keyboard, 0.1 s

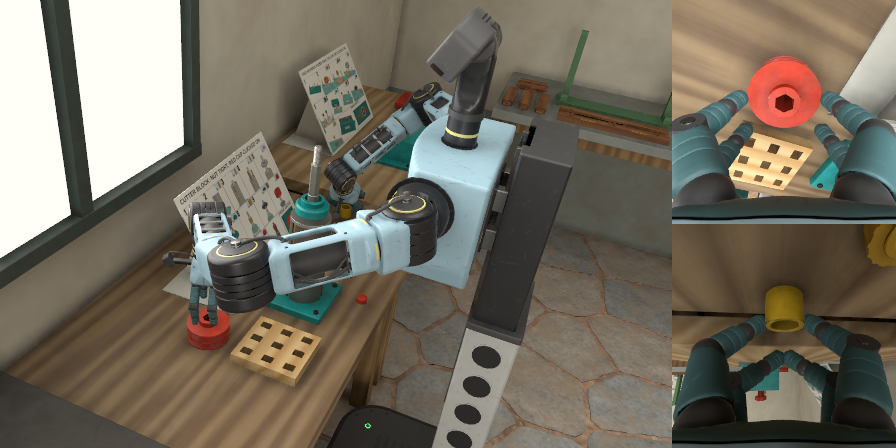R 134 910 1580, 19 73 65, -96 0 28, 29, tips 19 -22 130, 19 24 131, -19 6 125, -19 -6 125. L -180 869 1009, 0 100 0, 2 0 100, 66, tips 18 41 131, 19 -41 131, -19 -41 131, -19 41 131. Base. Camera 954, 6 53 85, 99 -11 0

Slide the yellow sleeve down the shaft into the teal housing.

R> x15 index 0 -1 -1 middle 0 0 2 ring 0 -1 1 L> x1
